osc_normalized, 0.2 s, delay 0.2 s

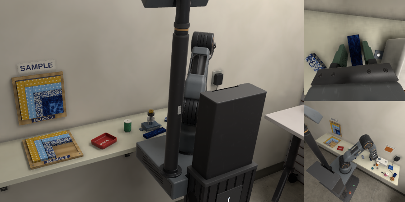R 435 -228 911, 55 16 -82, 29 -96 0, 41. Base. Camera -866 728 1697, 78 -45 -42, -48 -87 4

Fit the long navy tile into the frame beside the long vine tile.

[0.000, 0.000, 0.000, 0.000, 0.000, 0.000, 0.36, 0.000, 0.000, 0.000]
